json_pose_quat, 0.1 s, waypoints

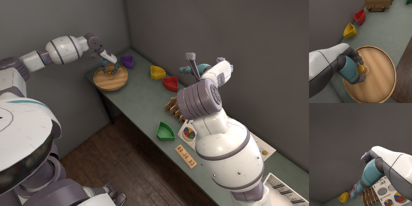R 610 -46 586, 41 74 -54, 88 -48 1, 119, tips 21 -14 152, 30 130 154, 6 130 154. L 552 625 123, -25 13 -96, -84 47 28, 37, tips 22 -29 154, 34 -86 155, 9 -86 155. Base. Camera 173 -271 1024, 39 42 -82, 73 -68 -1
{"right": {"position": [0.610, -0.046, 0.586], "rotation": [0.241, -0.753, -0.452, -0.414], "gripper": 0.119, "thumb": [0.021, -0.014, 0.152], "index": [0.030, 0.130, 0.154], "middle": [0.006, 0.130, 0.154]}, "left": {"position": [0.552, 0.625, 0.123], "rotation": [0.075, 0.499, -0.854, -0.121], "gripper": 0.037, "thumb": [0.022, -0.029, 0.154], "index": [0.034, -0.086, 0.155], "middle": [0.009, -0.086, 0.155]}, "base": [0.000, 0.000, 0.000]}

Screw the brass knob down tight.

{"right": {"position": [0.610, -0.045, 0.586], "rotation": [0.242, -0.753, -0.451, -0.413], "middle": [0.006, 0.130, 0.155]}, "left": {"position": [0.552, 0.628, 0.123], "rotation": [0.122, 0.767, -0.622, -0.099], "gripper": 0.038, "thumb": [0.022, -0.028, 0.154], "index": [0.034, -0.087, 0.155]}}
